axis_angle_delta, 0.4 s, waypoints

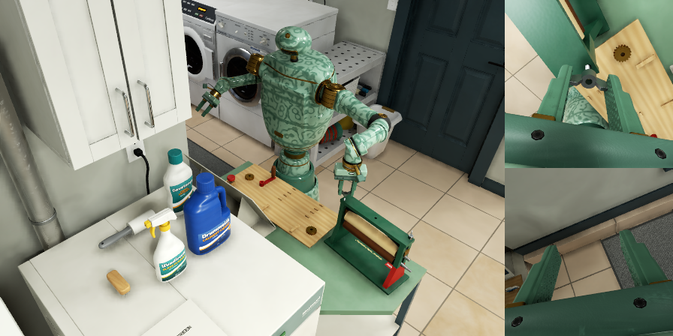R 239 -531 875, 74 -16 -65, -21 -98 1, 62. L 449 594 1079, 1 0 -100, 64 -77 1, 35. Base. Camera 1540 1156 2098, -57 -55 -61, -70 71 1

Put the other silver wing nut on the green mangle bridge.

right position: 0.0 0.0 0.0
left position: -0.2 0.0 -0.6; rotation: -0.11 0.73 -0.68 0.2; gripper: 0.0
